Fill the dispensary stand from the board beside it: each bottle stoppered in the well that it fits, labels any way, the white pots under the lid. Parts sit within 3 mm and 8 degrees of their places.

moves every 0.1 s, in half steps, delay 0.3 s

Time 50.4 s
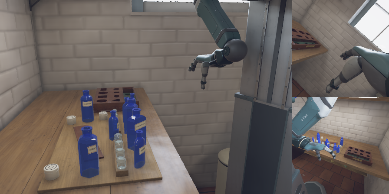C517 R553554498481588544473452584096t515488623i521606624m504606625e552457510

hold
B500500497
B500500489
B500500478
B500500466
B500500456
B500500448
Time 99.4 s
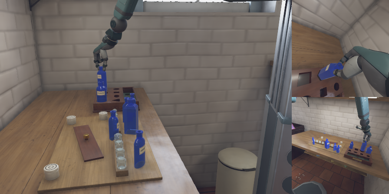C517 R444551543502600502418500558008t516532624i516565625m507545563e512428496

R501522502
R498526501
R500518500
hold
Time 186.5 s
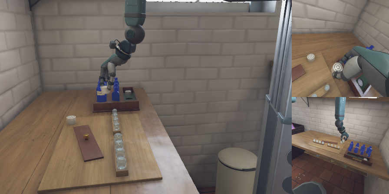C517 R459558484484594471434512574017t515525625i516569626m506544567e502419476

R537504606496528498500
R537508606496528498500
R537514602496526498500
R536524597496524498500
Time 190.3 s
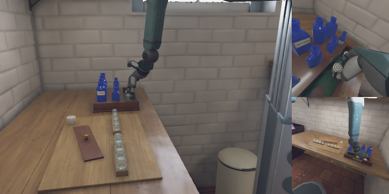C517 R478584539474595481469510594019t515523625i515571626m506544567e521447506

Rm500500505
Rm500500504
R500496500
R500488500
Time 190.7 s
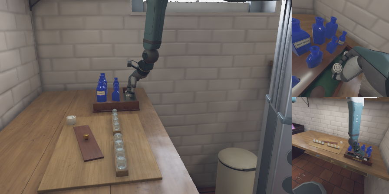C517 R478584539474595481469510594022t515521625i515573626m506544570e521447506

R500480500
R500474500
R500476500
hold
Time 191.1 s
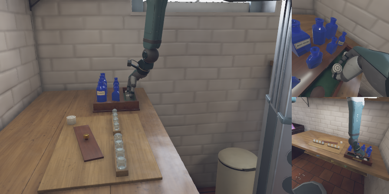C517 R478583539474595481469510594021t515522625i515573626m506543574e521446506

hold
hold
hold
R499488498t500496500i499503500
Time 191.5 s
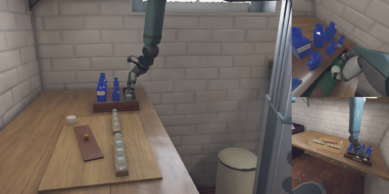C517 R478578539474595481469510594021t515522625i515573626m506543574e520442506

R499476498
R495456496500498500500i500503500
R492438491500496500500
R484426477502492499500
R475422464501488497500
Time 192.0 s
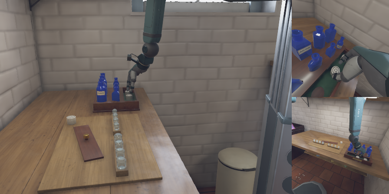C517 R478576539474595481469510594025t515519625i515575626m506543574e520439506

R463432448501482497500
R452446433502478496500
R445464421502474496500
R440478415502472496500
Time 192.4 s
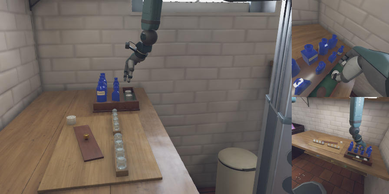C517 R475561534475595480463510593027t515518625i515576626m506543574e518424503

R438488411504470495500
R436492410505468497500
R436496408505470497500
R438496407503470498500
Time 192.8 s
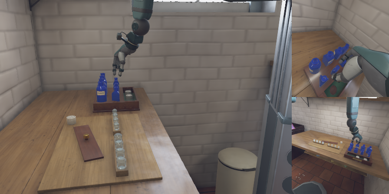C517 R466553521481596479449509586027t515518625i515576626m506543574e512416493

R436496408503470498500
R436498408506470499500
R439502408504470500500
R440508410504472500500
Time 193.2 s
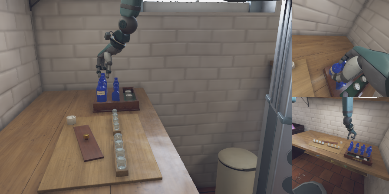C517 R451551500489597479429508570027t515518625i515576626m506543574e505415481

R444522417504474500500
R450540423503478498500
R458558436502482499500
R468570452503486501500
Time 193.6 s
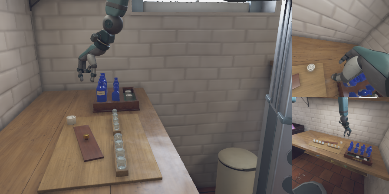C517 R438552481495598481415506553027t515518625i515576626m506543574e499418469

R479574470501490502500
R490568483501496502500
R496548493
R498528497
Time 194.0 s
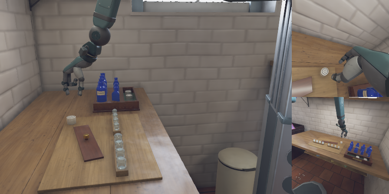C517 R429563467499599483409506540027t515518625i515576626m506543574e496431461

R502514499
R500504500
hold
hold
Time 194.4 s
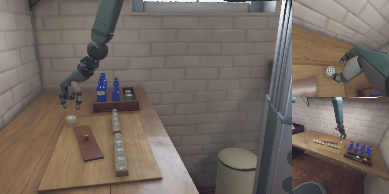C517 R428574465499599483408506538027t515518625i515576626m506543574e495443459

R500518496500498500500
R498538489
R498544489500498500500
R498536492
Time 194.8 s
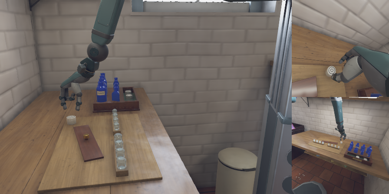C517 R427575465499599483408505538027t515518625i515576626m506543574e495444459

R500522496
hold
hold
hold
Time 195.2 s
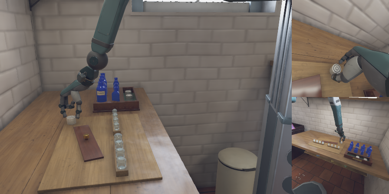C517 R427583463499599483407505537027t515518625i515576626m506543574e497452458

Rt501507500i500494500
hold
Rt500506500i500494500
Rt500505500i500493500
Rt500502500i500493500
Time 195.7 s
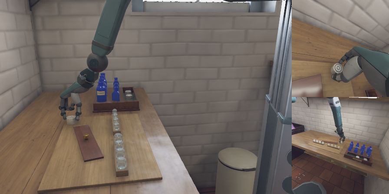C517 R427584463499599483407505537025t515519625i515575626m506543574e497454458

Rt500504499i500496499
Rt500506498i500495498m500500497
hold
Rt501509499i501492499m500500497
Ri501492499m500500497
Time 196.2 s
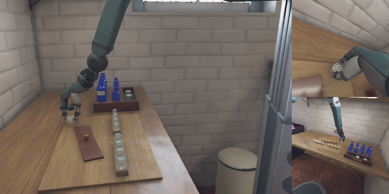C517 R427584463499599483407505537017t515524625i515569626m506544574e497454458

hold
R501498502t500507498m500500497
R501490502
R502478503
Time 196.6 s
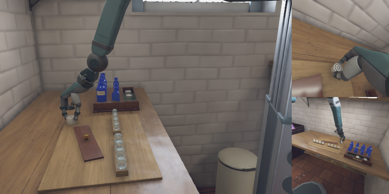C517 R427584463499599483407505537016t515525625i515569626m506544570e497454458

R509458511500502500500
R519442519499504498500
R532432532499508498500m500501499
R543434547498510497500
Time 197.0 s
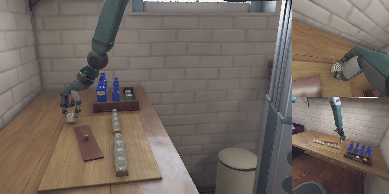C517 R428581463499599483407505537016t515525624i515569626m506544568e496451458

R556444560499514494500
R565456571497518495500
R570466576497520495500
R574472582497522495500
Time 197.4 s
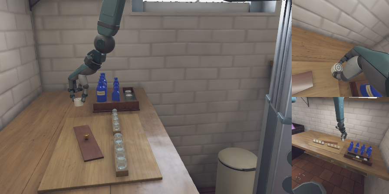C517 R435567471499599483410507543017t515525624i515569626m507545567e496434463

R576474582497522495500
R576474582497524495500
R575478583498524497500
R575484583498524497500
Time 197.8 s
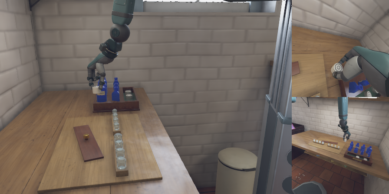C517 R450559488499598481418510557017t515525624i515569626m507545567e500422473

R573496580497524495500
R568510576497524495500
R561536566498522497500
R550556554499518498500
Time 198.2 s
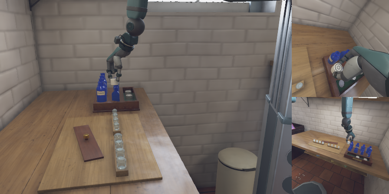C517 R466555504498598479430514571017t515525624i515569626m507545567e507415485

R535566537499512498500
R522564524499508498500
R513548513
R507528507
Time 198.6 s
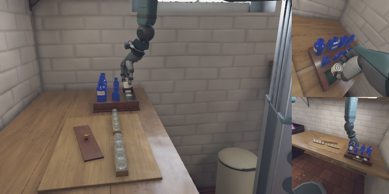C517 R478564517497597477442517580017t515525624i515569626m507545567e513421496

R502512503
hold
R500500500
hold
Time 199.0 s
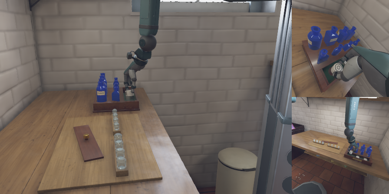C517 R480573519497597477444517581017t515525624i515569626m507545567e514431499

R502502499
R500514500
R498526501
R499532498
R499532498
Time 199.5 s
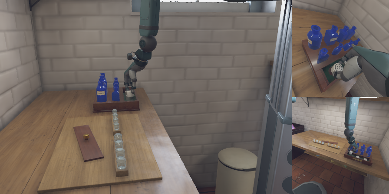C517 R480574519497597477444517581017t515525624i515569626m507545567e514431499

R500526500
R501518502
R498512504
R496506505501500502500
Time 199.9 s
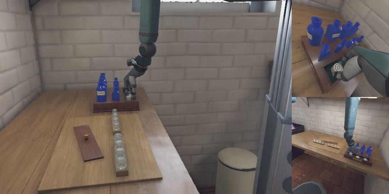C517 R480581519497597477444517581017t515525624i515569626m507545567e514438499

R498504501505498504500
R503504498511494507500
R504504495512492509500
R503504493512494509500
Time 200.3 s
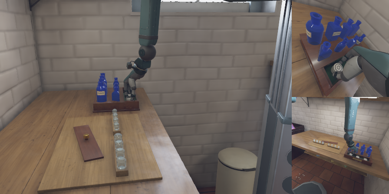C517 R479583520496597478444516581017t515525624i515569626m507545567e514441499

R502502496509496506500
R502500499
hold
hold
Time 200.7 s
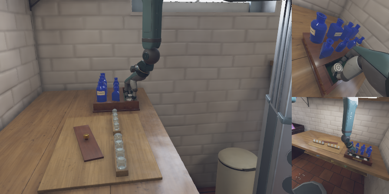C517 R480584519492599485439507579017t515525624i515569626m507545567e514443499

hold
Rt501505500i501494499
Rt500502500i500498500
Rt500499500i500501500
Rt500497500i500503500
Rt500496500i500504500
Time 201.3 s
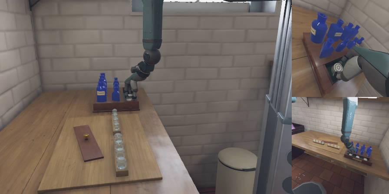C517 R480584519491599487439505579017t515525625i515569626m507545567e514444499

hold
Rt500499500m500499502
Ri500500499m500499505
Rm500500505
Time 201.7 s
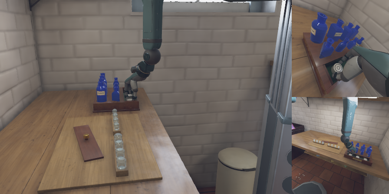C517 R480584519491599487439505579022t515521625i515572626m507545567e514444499

Rt500501500m500500505
Ri500499500
hold
R500498500
